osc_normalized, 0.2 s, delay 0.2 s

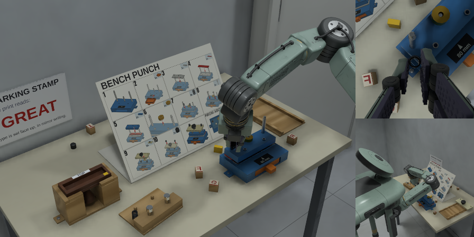R 650 107 917, 23 -41 -88, -88 -48 0, 14. Base. Camera 171 993 1657, 50 -66 -55, -80 -60 -1

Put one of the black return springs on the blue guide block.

[-0.051, -0.103, -0.015, -0.001, 0.002, 0.389, 0.89, 0.000, 0.000, 0.000]
